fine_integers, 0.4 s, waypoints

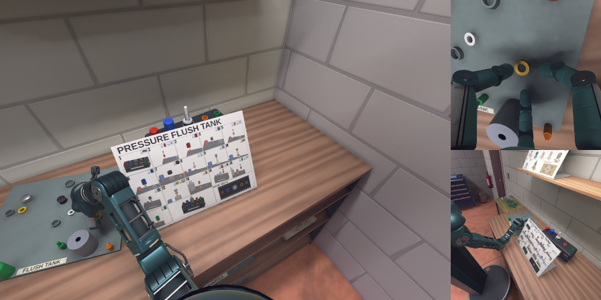R 432 414 44, 7 30 -95, -23 -92 -31, 40, tips 0 -28 152, 25 14 153, -25 14 153. Base. Camera 112 0 651, 71 0 -70, 0 -100 0
43225,41369,4446,-28106,3491,-540,4000,0,-2793,15224,2460,1420,15273,-2475,1429,15257,0,0,0

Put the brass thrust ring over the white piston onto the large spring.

43909,43883,2899,-28088,3488,-574,4037,0,-2801,15222,2471,1465,15282,-2505,1442,15267,-12,0,-1
